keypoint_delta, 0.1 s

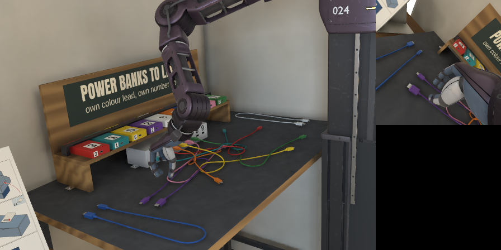R -95 406 955, 0 100 1, -86 0 51, 22, tips 13 22 105, 20 57 105, 5 57 105, -9 34 55, -19 33 49. Base. Camera 1322, -2 29 96, 100 9 0

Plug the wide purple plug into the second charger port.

R498511492502499498492499500t500500500i500500500m500500500l500500500
